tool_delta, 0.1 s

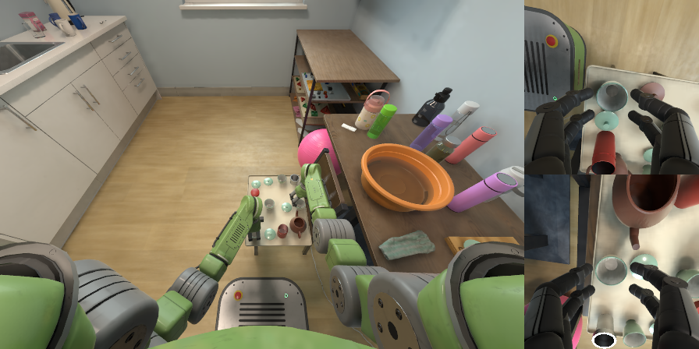R 210 849 452, 0 100 0, -98 0 -19, 53, tips 18 -34 147, 18 35 147, -18 34 147, -18 -34 147. L -42 849 292, 0 100 0, -14 0 99, 52, tips 18 34 147, 18 -34 147, -18 -34 147, -18 34 147. Base. Head 0 53. Camera 1377, 0 80 60, 100 0 0

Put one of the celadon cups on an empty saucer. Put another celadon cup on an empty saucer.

R499500514500499501499t500500500i500500500m500500500r500500500 L499501515500500500500t500499500i500500500m500500500r500500500 B500500500
